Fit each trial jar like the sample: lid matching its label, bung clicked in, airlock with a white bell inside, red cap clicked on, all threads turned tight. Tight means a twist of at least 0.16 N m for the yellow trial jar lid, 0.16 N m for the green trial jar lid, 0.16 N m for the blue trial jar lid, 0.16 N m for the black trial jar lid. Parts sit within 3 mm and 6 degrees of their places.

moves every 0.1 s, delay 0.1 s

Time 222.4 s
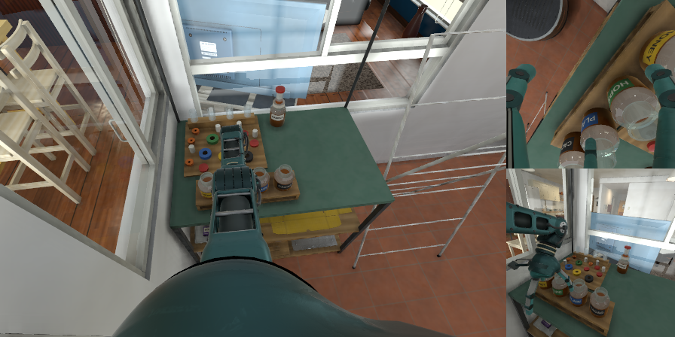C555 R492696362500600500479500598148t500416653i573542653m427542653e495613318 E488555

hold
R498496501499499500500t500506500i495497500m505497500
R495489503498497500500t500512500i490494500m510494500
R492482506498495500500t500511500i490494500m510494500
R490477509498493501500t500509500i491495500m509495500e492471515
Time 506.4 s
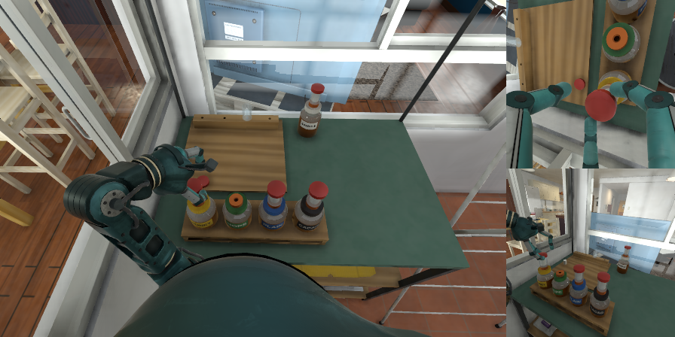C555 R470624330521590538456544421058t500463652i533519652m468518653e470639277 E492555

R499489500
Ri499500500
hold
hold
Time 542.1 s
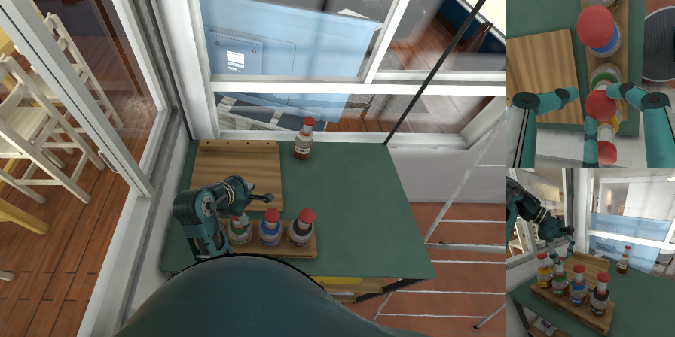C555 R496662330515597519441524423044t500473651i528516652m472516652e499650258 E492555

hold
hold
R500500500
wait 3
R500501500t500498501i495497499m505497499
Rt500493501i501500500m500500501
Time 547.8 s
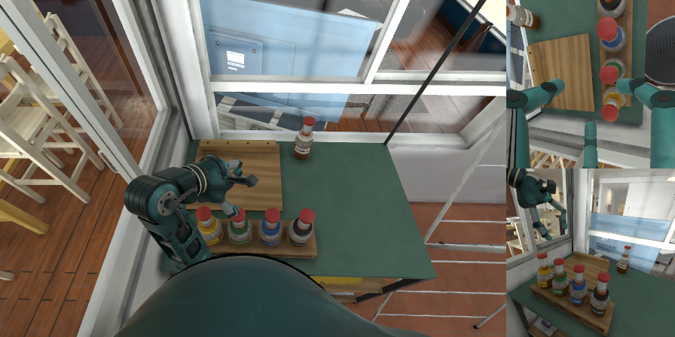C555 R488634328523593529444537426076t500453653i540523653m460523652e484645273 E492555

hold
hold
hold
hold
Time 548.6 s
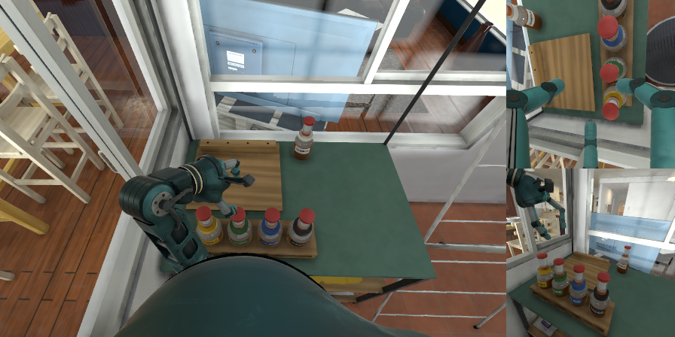C555 R487634328523593530444538427076t500453653i540523653m460523652e484645273 E492555

hold
hold
hold
hold
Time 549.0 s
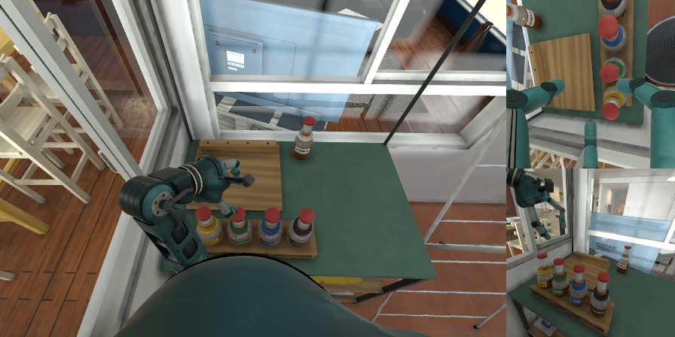C555 R487634328523593530444538427076t500453653i540523653m460523652e484645273 E492555

done
